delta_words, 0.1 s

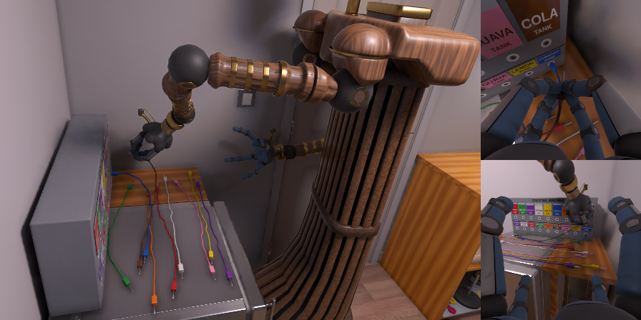R 66 655 1360, -84 -17 -51, -48 68 56, 195, tips 0 -110 179, 109 0 179, 0 109 179, -109 0 179. L -357 652 1263, -68 72 13, -36 -48 80, 11, tips 0 14 176, 11 0 175, 4 -16 177, -18 4 177. Base. Camera 810, 4 45 89, 100 -10 0

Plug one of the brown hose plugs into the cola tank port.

R right 0 tipaway 0t500500500i500500500m500500500r500500500 L left 7 up 6 away 7 ccw 9t500502502i502501501m496503499r503496499 B500500500
